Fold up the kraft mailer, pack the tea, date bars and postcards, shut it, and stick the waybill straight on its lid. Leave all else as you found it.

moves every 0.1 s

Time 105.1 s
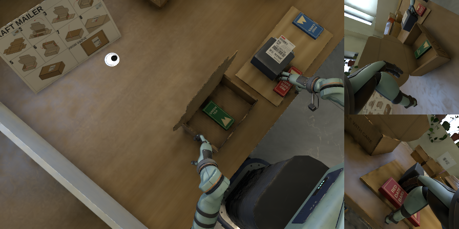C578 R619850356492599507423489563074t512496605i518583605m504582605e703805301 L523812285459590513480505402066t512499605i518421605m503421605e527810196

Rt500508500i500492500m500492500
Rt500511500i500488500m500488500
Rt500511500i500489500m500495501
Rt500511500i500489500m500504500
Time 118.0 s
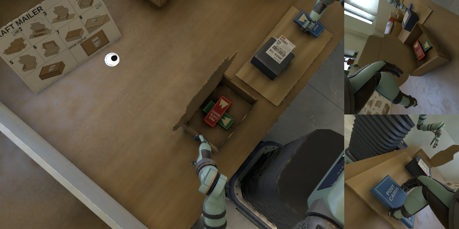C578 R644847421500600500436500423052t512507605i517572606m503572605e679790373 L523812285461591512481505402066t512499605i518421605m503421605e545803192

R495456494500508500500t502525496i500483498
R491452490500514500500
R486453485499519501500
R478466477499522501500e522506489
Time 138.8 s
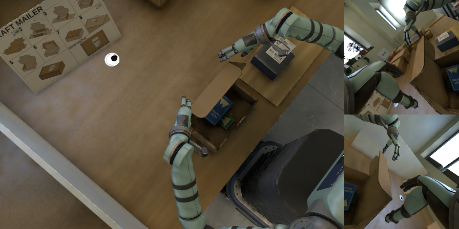C578 R554791363471595491409470473070t512498605i518580606m503580606e651789372 L513791313503595531492531405071t512502605i518419606m503419606e527788215

R503511501500498500500 L499511502501504500500
R504523502500496501500 L498523504501507500500
R503528501 L500527503
R502527500500500500500 L501526501
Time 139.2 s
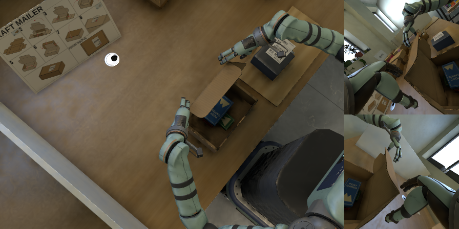C578 R554799363470595490410469469070t512498605i518580606m503580606e654794369 L513799314505595531487531406071t512502605i518419606m503419606e530792216

R501519497500503500500 L503520499500497500500
R502511494500507501500 L507511498501493500500
R503505490500512501500e506514488 L511505498502488500500
R503501486500515502500 L516501499503486500500
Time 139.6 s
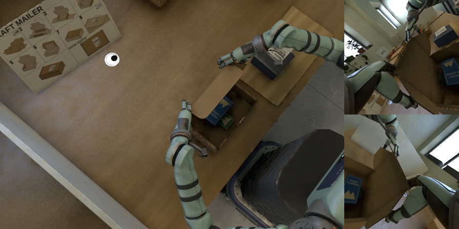C578 R555806361469595493407468480070t512498605i518580606m503580606e657800365 L515806314502594533497533406071t512502605i518419606m503419606e534797214

R503499481500512504500i500501499 L521499501504490501500
R502500477500507505500 L523500502506495501500
R503503477499503507500 L522503499508499500500
R507504479499499509500 L521505495509502500500t502492501i500504500m500502499e521520490
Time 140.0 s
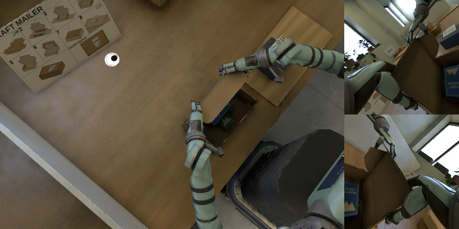C578 R555806354462593497408462491072t511496604i518581605m503580606e660807358 L523806315498592539506540408073t511504604i517419606m503419606e541804210

R512506483499495511500t502502500 L518506491511505500500t502486502i500508501m500504500
R515508486498493512500t503503500 L516508488512508500500t502483501i500509501m500504500
R515510488498491513500 L513511487512510500500t501490501i500504501m500502500
R514512490497489512500t503503501 L512512487512511499500t501496500m500501500
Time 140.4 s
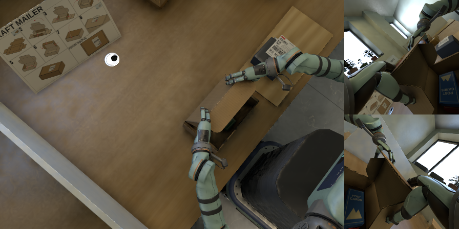C578 R561810346446583490418445484071t511497604i518581605m503580606e671813353 L531810311503583556496556417059t512495606i517424606m503423605e549810202

R513514491497488511500t503502501 L510514488511512499500t500501500i501501500
R512515492497487510500t503502501 L509515490510513499500t500502499i501500499
R511514494497487508500t503502501 L508514491509513498500t500502499m500499500
R510513495497487507500 L507513492508514498500t501502500i500499500
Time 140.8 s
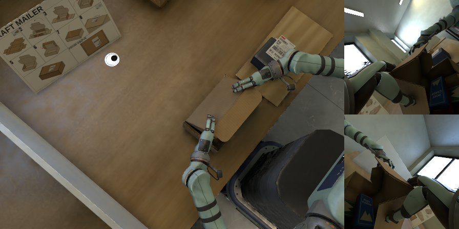C578 R566816342438574475432433472070t513498605i518581605m503580606e680811354 L535816306516573566483568429062t511497605i518423605m503423605e555812198

R509514496497486506500 L505513492506514498500t501502500
R508513497497485505500 L504513492505514498500m500499500
R508513498497484504500 L503513492504515498500
R507511500497485503500 L501511493503515498500t501501500
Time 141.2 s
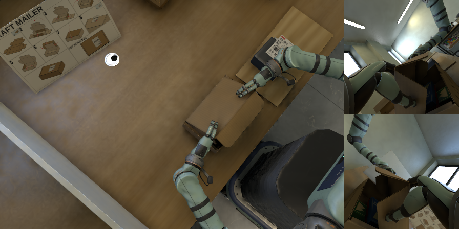C578 R570823340440568458445426461069t513499605i518581605m503580606e678813351 L538823303533567567471574440066t511500605i517421606m503422605e555813201

R504502503498491502500t501500500 L497502496502509499500i500501500m500499500
R501492506500497500500 L494493498500503500500t501500500i500501500
R501487507t499499500i500499501 L493487498t501502500i500498500m500498500
R501485508 L493485498m500498500
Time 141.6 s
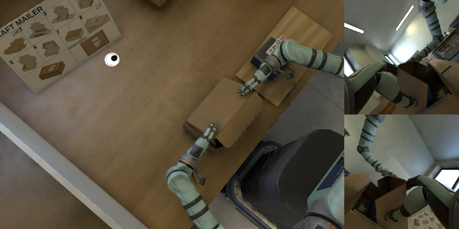C578 R571821343442566452449425458069t514499605i518582605m503580606e675811354 L535821302539566565466575443067t512500605i517420605m503421605e551811203

R500482511t499499499 L491481497
R500478513i500499500 L489478497
R500474511500501499500 L487478501499500501500
R501472506501504497500 L486479507496501502500
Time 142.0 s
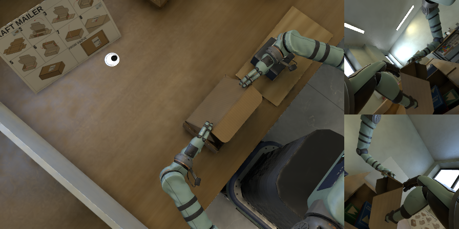C578 R570812348443567453448426458070t513498604i518580606m503580606e675807359 L530813301538567564466575443071t512502605i517419605m503420605e545807203

R503472500503511491500 L486483516488502506500
R504472495505518486500 L488487525481504511500
R504476493505521485500e517459530 L489490529478504514500
R504479492505521484500e507462526 L491493530477503514500
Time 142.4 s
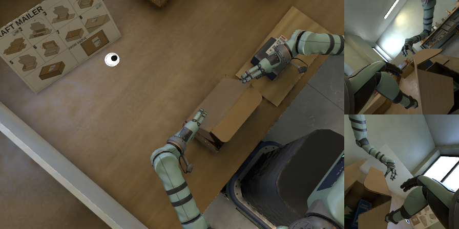C578 R571802348447578468429438466070t513498604i518581605m503580606e682793371 L525808309533582546455557431071t512502605i517419606m503419605e531794214

R504482492506520484500e493475517 L494498535477503514500
R502485493506520483500e481486511 L497503540479504514500
R500487494506520482500 L503513542482503512500
R498490494507520481500 L509523543486502510500
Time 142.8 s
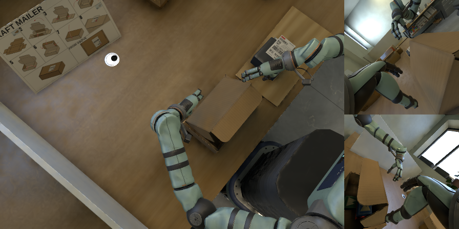C578 R573796345465594493407465490070t513498604i518581605m503580606e675785377 L522812327515598511442518420070t513502605i517419606m503419605e526780238

R493494492505518479500 L513529540490502509500
R488496488502515477500 L515530535493502507500
R483498483499513476500 L514525528495501505500
R480498480496512476500 L512519520497500504500
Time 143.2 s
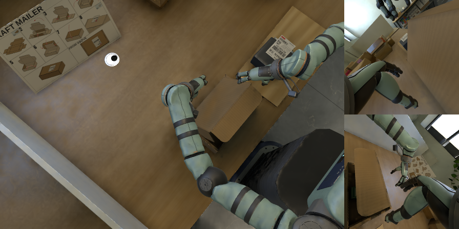C578 R569795342494600502401494510070t513498604i518581605m503580606e650773379 L526823341507600499439503421070t513502605i517419606m503419605e534777259

R481498481495511477500 L508510509
R483499483495508481500
R489499488497505488500
R495499494499502495500 L502499499
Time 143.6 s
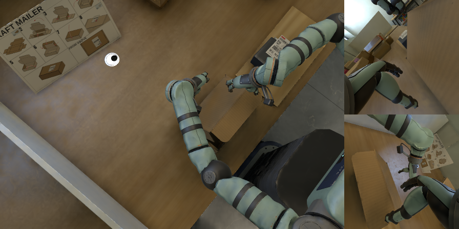C578 R562796334527596494407527524070t513498604i518581605m503580606e631762375 L528827345504600497439500421071t513502605i517419606m503419605e537777262

R499499498499501499500
hold
R502498500500500500500
hold
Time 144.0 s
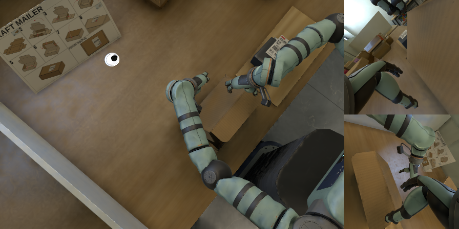C578 R562796333528596493408529525070t513498604i518581605m503580606e630761374 L528827345504600497439500421071t513502605i517419606m503419605e537777262

hold
hold
hold
hold
L502497498
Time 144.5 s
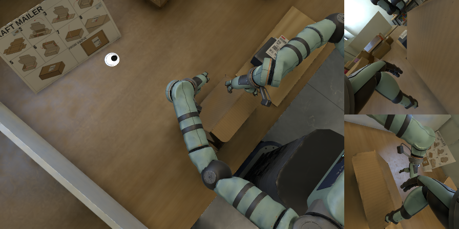C578 R562796333528596493408529525070t513498604i518581605m503580606e630761374 L528827345504600497439500421071t513502605i517419606m503419605e537777262

hold
hold
hold
R506510495501501505500 L504509501
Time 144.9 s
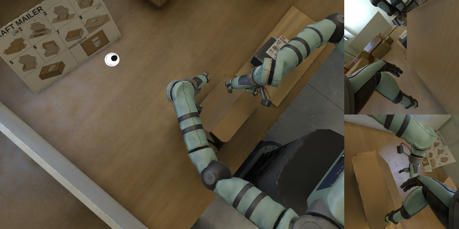C578 R562796333528596493408529525070t513498604i518581605m503580606e630761374 L528827345504600497439500421071t513502605i517419606m503419605e537777262

R512521490503501510500e515529501 L507519503
R515525489504501513500 L510521503
R514525490504501515500 L510520501
R513523490505500517500 L508516498
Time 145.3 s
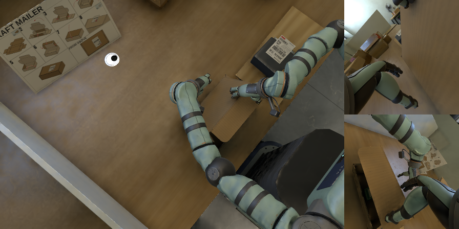C578 R566806330509600497404510527070t513498604i518581605m503580606e638775375 L531837347504600497439500421071t513502605i517419606m503419605e541781265

R512521490505500517500 L508510495
R511519491504500515500 L508506493
R509517493504499514500 L507504493
R504516497505498515500 L504500495
